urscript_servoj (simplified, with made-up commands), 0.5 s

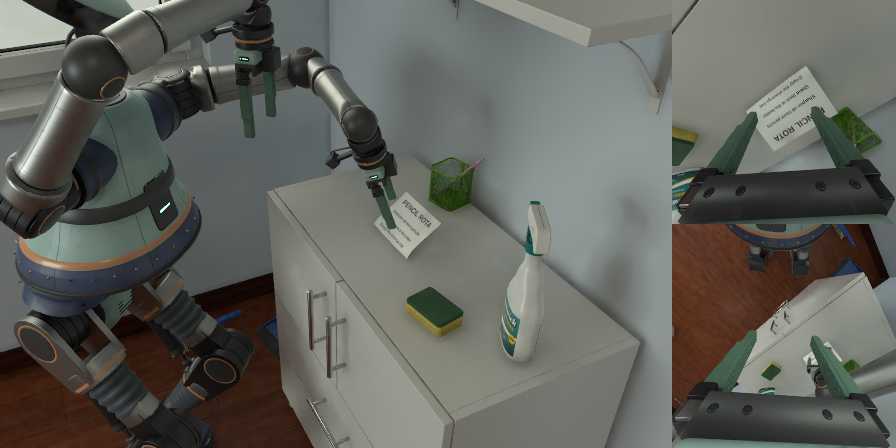R joints 145 -2 -106 69 -33 97 -114, 344 50 342, 0 0 -100, 0 100 0, 80. L joints 99 35 -99 87 78 -89 66, 547 227 87, 24 24 -94, -26 95 18, 80. Torso joints 251. Camera 834 -921 846, -28 78 -56, 94 33 -1
right: servoj([2.5373, -0.0340, -1.8454, 1.1977, -0.5762, 1.7013, -1.9826])
right: rq_move(0)
left: servoj([1.7294, 0.6025, -1.7239, 1.5221, 1.3572, -1.5616, 1.1529])
left: rq_move(1)
set_torso([0.251])

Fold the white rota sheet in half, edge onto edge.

right: servoj([2.5359, -0.0334, -1.8463, 1.2013, -0.5770, 1.6981, -1.9817])
left: servoj([1.6808, 0.6052, -1.6522, 1.3505, 1.5235, -1.5682, 1.3052])
set_torso([0.252])
